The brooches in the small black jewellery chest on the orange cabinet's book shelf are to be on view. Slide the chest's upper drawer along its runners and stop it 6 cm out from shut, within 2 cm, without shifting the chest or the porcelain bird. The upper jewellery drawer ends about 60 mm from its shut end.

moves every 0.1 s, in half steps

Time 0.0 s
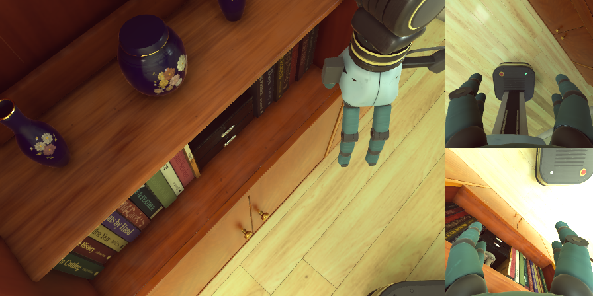C562 R532616319500600500501500400112t519434631i519566631m481566631r481434631e600573350 L532615236500600500499500600112t519566631i519434631m481434631r481566631e536572161

R503498499t500501500i500499500m500499500r500501500 L503500499
R497518503506496502500t500512500i500488500m500488500r500512500
R486552507512490507500
R477584515522484511500t500511500i500489500m500489500r500511500 L501498498
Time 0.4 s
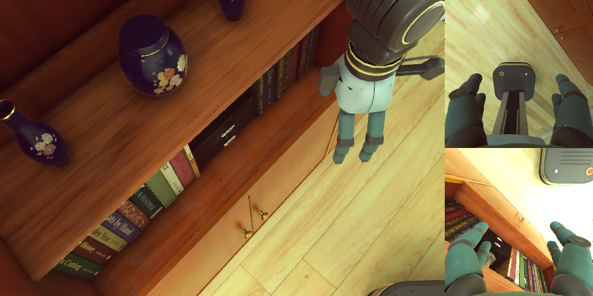C562 R530622320498600504504504400095t519445631i519556632m481556632r481444632e600574350 L532615237500600500499500600112t519566631i519434631m481434631r481566631e536572161

R472600517528480516500t500511499i500490499m500490499r500510499
R469602518531478519500t500511500i500490500m500490500r500510500
R468598520533476520500t500511500i500489500m500489500r500511500
R469588518535476520500t500512500i500489500m500489500r500511500
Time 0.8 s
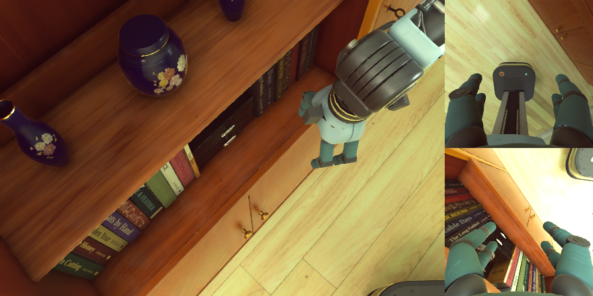C562 R524639324487597522516524404071t519458631i519544631m481544631r481456631e597577351 L532615237500600500499500600112t519566631i519434631m481434631r481566631e536572161

R470578516535478520500t500512500i500489500m500489500r500511500
R471566514534478522500t500512500i500489500m500489500r500511500
R471558512534480522500t500512500i500489500m500489500r500511500
R473550513536480523500t500512500i500488500m500488500r500512500
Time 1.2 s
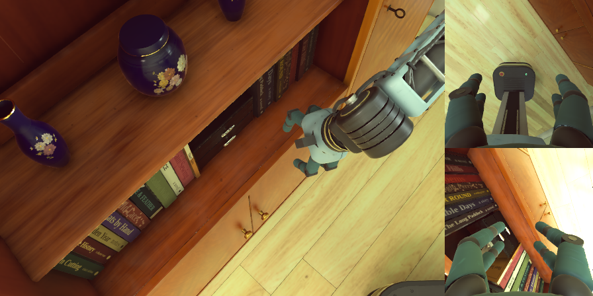C562 R518651327471588538524545414043t519473631i519532632m481532632r481468632e594587352 L532615237500600500499500600112t519566631i519434631m481434631r481566631e536572161

R474544511536482523500t500508500i500488500m500488500r500512500
R474536511536484523500t500506500i500489500m500489500r500511500
R475530509538486524500i500494500m500494500r500506500
R475526509538486524500t500502499i500497499m500497499r500503499
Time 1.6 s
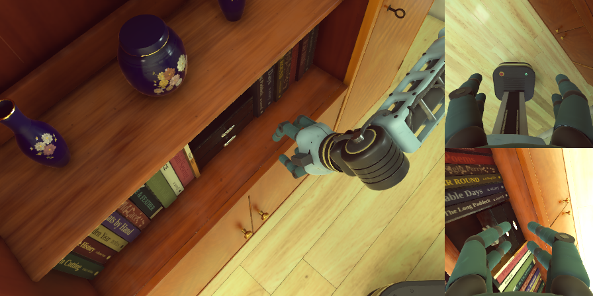C562 R513658330456573552524566429025t519480631i519521632m481521632r481479632e593602351 L532615237500600500499500600112t519566631i519434631m481434631r481566631e536572161

R476524507539486522500t500506498i500492497m500492497r500508497
R474522505539486522500t500501500i500498500m500498500r500502500
R474520505539486522500
R474520505539488522500i500502501m500502501r500498501
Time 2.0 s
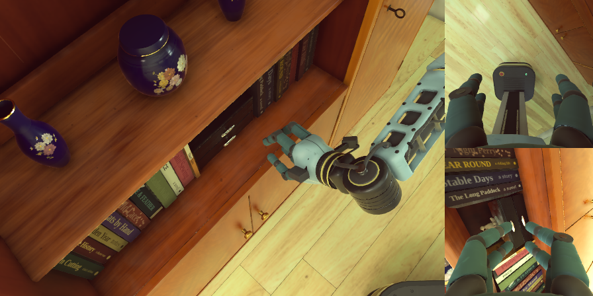C562 R508662332443553563520583448020t519482631i519518631m481518631r481482631e594614348 L532615237500600500499500600112t519566631i519434631m481434631r481566631e536572161

R473520504539488520500
R473520502541490521500t500499500
R473522502541490521500
R472524500541490521500
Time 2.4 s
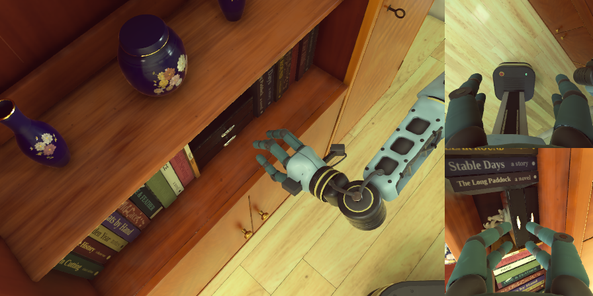C562 R502665333434529569512595471022t519481631i519519631m481519631r481481631e593624344 L532615237500600500499500600112t519566631i519434631m481434631r481566631e536572161

R470526499540490518500
R473528498538492517500
R475528499535494516500
R482522497528494511500
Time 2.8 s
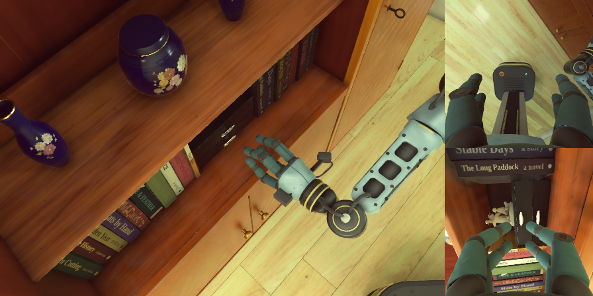C562 R497670333429506570502600493022t519481631i519519631m481519631r481481631e591633338 L532615237500600500499500600112t519566631i519434631m481434631r481566631e536572161

R488516497519496507500
R494508498
R496504499506500502500
hold
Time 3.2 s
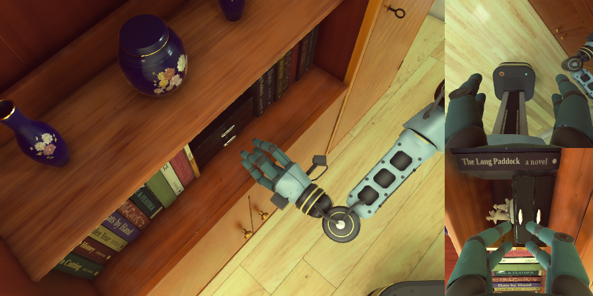C562 R496671333428500570500600500022t519481631i519519631m481519631r481481631e590636335 L532615237500600500499500600112t519566631i519434631m481434631r481566631e536572161

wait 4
R503496499
hold
hold
hold
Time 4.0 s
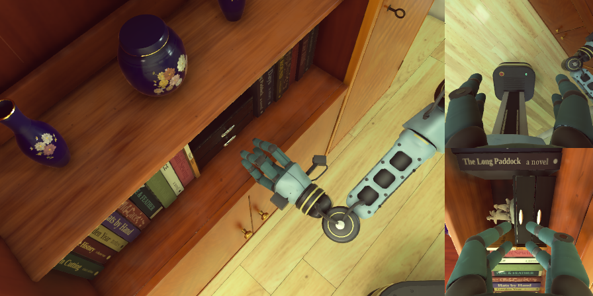C562 R496671333428500570500600500022t519481631i519519631m481519631r481481631e590636335 L532615237500600500499500600112t519566631i519434631m481434631r481566631e536572161

R477500515
R453502531
R438502542
R442502544498500499500
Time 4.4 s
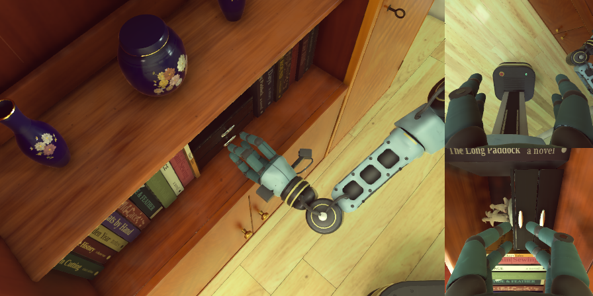C562 R488672338428499570500600500022t519481631i519519631m481519631r481481631e587637334 L532615237500600500499500600112t519566631i519434631m481434631r481566631e536572161

R452500539
R463498533
R477498521
R487498512500500500500
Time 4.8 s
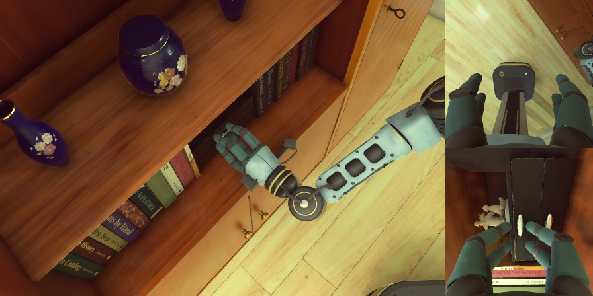C562 R481672344428500570500600500022t519481631i519519631m481519631r481481631e583637333 L532615237500600500499500600112t519566631i519434631m481434631r481566631e536572161

R493498506
hold
hold
hold
Rt500505500i500495500m500495500r500505500
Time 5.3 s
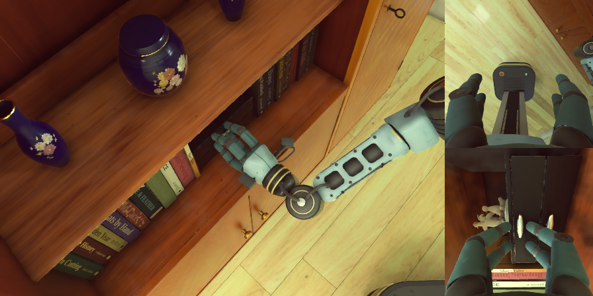C562 R481672344428500570500600500022t519481631i519519631m481519631r481481631e583637333 L532615237500600500499500600112t519566631i519434631m481434631r481566631e536572161

hold
R502498501t500505500i500495500m500495500r500505500
Rt500505500i500495500m500495500r500505500
Rt500505500i500495500m500495500r500505500
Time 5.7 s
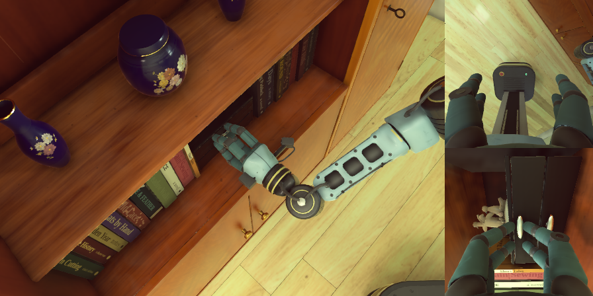C562 R481672344428500570500600500010t519488631i519514631m481513631r481487631e583637333 L532615237500600500499500600112t519566631i519434631m481434631r481566631e536572161

Rt500505500i500497500m500495500r500505500
Rt500505500i500500499m500495500r500505500
Rt500501500i500501499m500495500r500505500
Rm500495500r500505500
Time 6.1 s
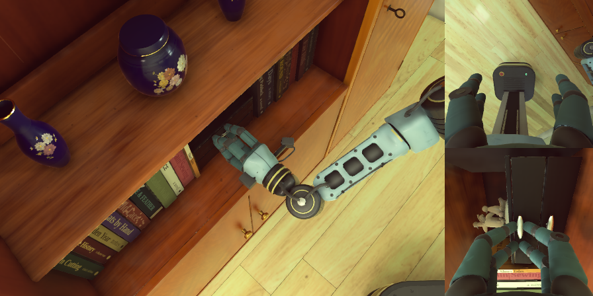C562 R481672344428500570500600500008t519491631i519514631m481508631r481492631e583637333 L532615236500600500499500600112t519566631i519434631m481434631r481566631e536572161

Rt500505498i500491497m500494497r500506497
Rt500514494i500478491m500482490r500518490
R501498498t500521488i500468482m500472480r500528480
Rt500522487i500467480m500471479r500529479
R504500495m500471479r500529479
R507504494
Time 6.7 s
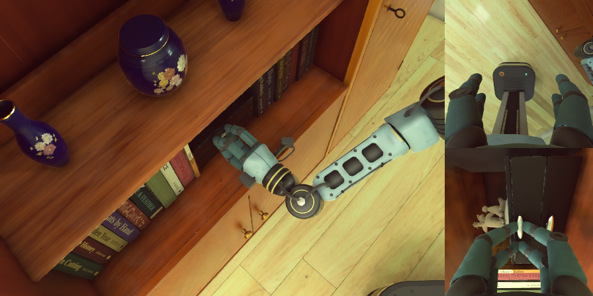C562 R481672345428500570500600500003t519493630i519512631m481505630r481495630e583637333 L532615237500600500499500600112t519566631i519434631m481434631r481566631e536572161

R509504488
R511504487
R511502489
R507502492
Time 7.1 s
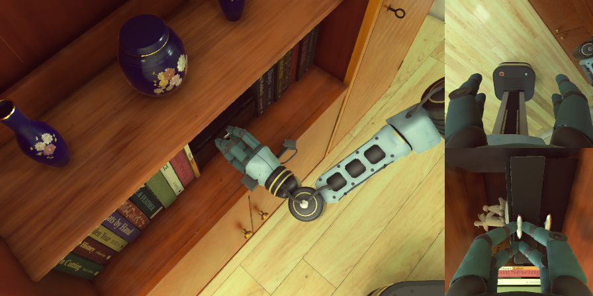C562 R482672343428500570500600500002t519492631i519511630m481505630r481495630e583637333 L532615236500600500499500600112t519566631i519434631m481434631r481566631e536572161

hold
hold
R511502489
R518502481
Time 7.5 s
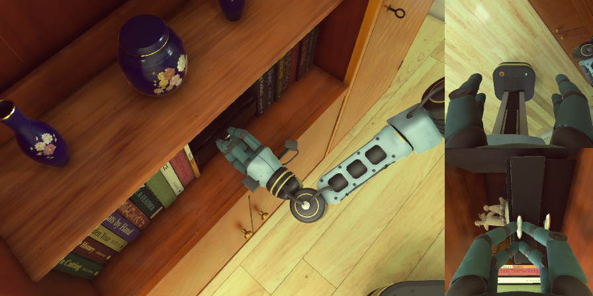C562 R483672342428500570500600500002t519492631i519511630m481505630r481495630e583637333 L532615237500600500499500600112t519566631i519434631m481434631r481566631e536572161

R528502472
R532502468
R536502465
R536500465
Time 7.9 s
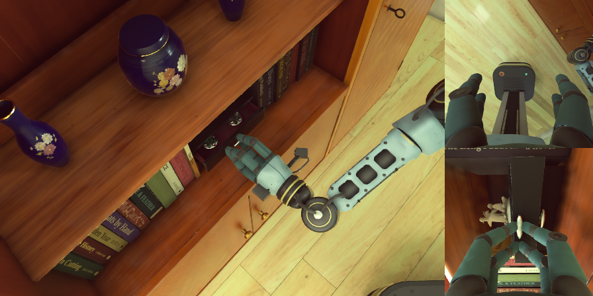C562 R488672337428500570500600500002t519492631i519511630m481505630r481495630e586637333 L532615236500600500499500600112t519566631i519434631m481434631r481566631e536572161

R530500469
R525500475
R516500483
hold
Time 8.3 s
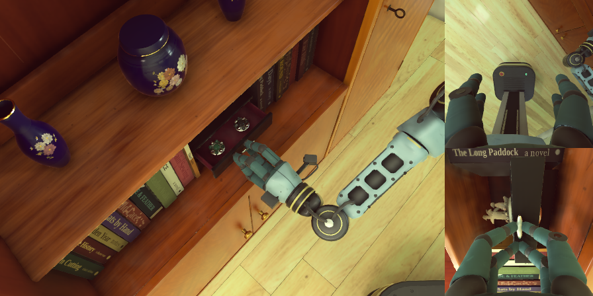C562 R491672334428500570500600500002t519492631i519511630m481505630r481495630e588638333 L532615237500600500499500600112t519566631i519434631m481434631r481566631e536572161

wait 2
R503498497t500517491i500475486m500477486r500523486
R503496497t500506497i500491496m500492496r500508496
R504496495t500499500i500501500m500501500r500499500
R507496492t500497500i500503500m500503500r500497500
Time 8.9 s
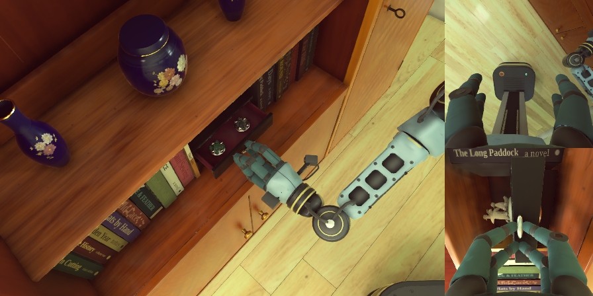C562 R492672333428500570500600500006t519491631i519513631m481507630r481493630e588638334 L532615237500600500499500600112t519566631i519434631m481434631r481566631e536572161

R518496481t500495500i500504500m500505500r500495500
R532498468t500482499i500516499m500517500r500483500
R550498451t500482500i500518499m500519500r500481500
R564498437t500487500i500511500m500516501r500484501
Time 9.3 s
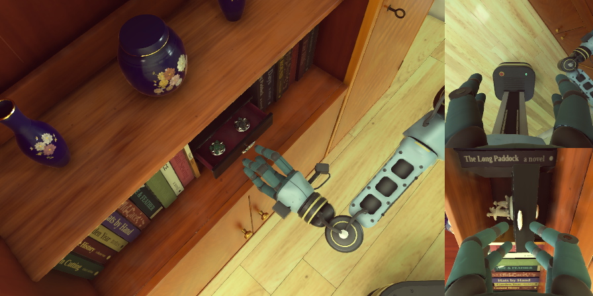C562 R498672327428500570500600500037t519474631i519527631m481522631r481478631e590638333 L532615237500600500499500600112t519566631i519434631m481434631r481566631e536572161

R567498434
R563498439
R547498452i500499500m500502500r500498500
R532500468
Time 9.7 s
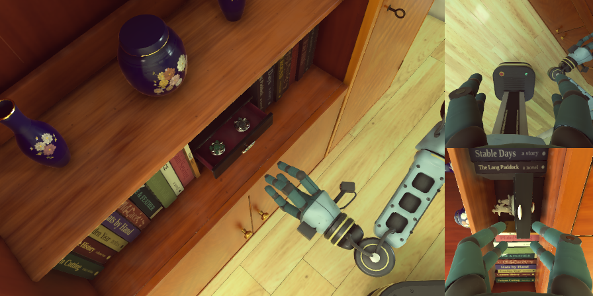C562 R508672317428501570500600499041t519472631i519529631m481527631r481473631e593641332 L532615237500600500499500600112t519566631i519434631m481434631r481566631e536572161

R518500481
hold
hold
hold
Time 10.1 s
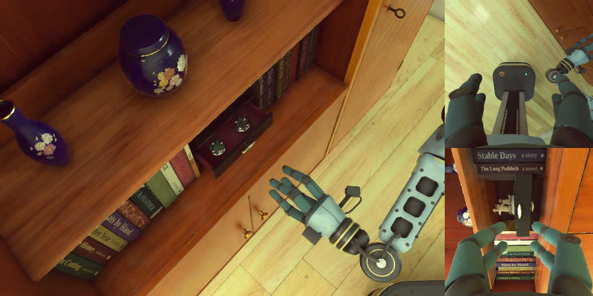C562 R510672316428500570500600500040t519472631i519528631m481528631r481472631e594642331 L532615237500600500499500600112t519566631i519434631m481434631r481566631e536572161

hold
hold
hold
hold
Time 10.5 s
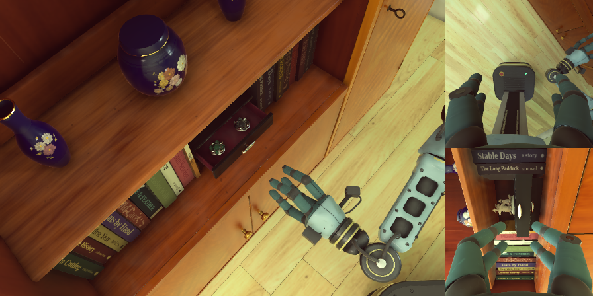C562 R509672316428500570500600500040t519472631i519528631m481528631r481472631e594642331 L532615237500600500499500600112t519566631i519434631m481434631r481566631e536572161

hold
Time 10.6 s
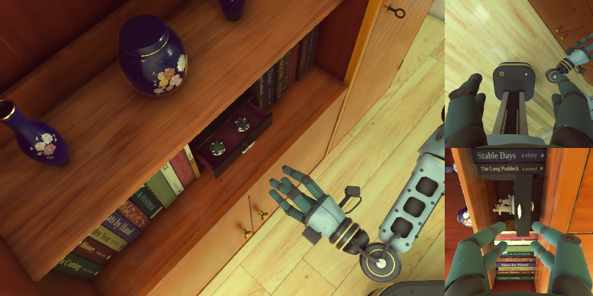C562 R509672316428500570500600500040t519472631i519528631m481528631r481472631e594642331 L532615237500600500499500600112t519566631i519434631m481434631r481566631e536572161

hold
hold
hold
hold
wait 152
done
